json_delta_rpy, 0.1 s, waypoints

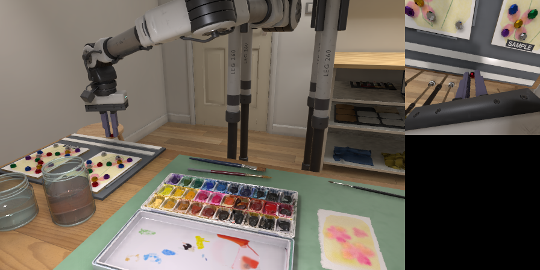R 488 -451 41, -1 0 -100, 30 -95 -1, 12. Base. Camera 1180 48 350, -88 -28 -37, -29 96 -3

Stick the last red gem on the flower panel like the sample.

{"arm": {"position": {"x": 33.1, "y": 11.8, "z": 4.0}, "rotation": {"roll": 0.0, "pitch": 0.0, "yaw": 8.0}, "grip": 0.00}, "base": {"forward": 0.1, "left": 0.5, "turn_left": 0.0}}
